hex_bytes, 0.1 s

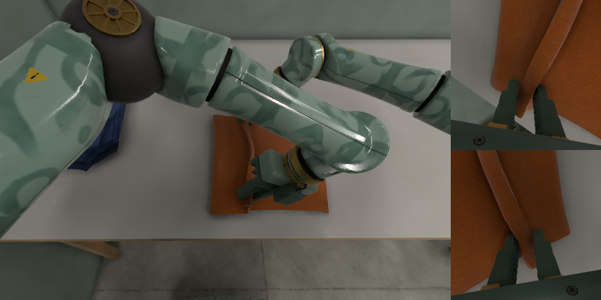R 53 395 382, -56 83 -1, -83 -56 -1, 19. L 48 393 171, -56 83 1, 83 56 1, 19. Base. Head 0 54. Camera 1227, 0 81 58, 100 0 0

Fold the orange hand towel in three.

7FC7E37E5855802802A228078217EE7AB7FE800A1C800800800800800
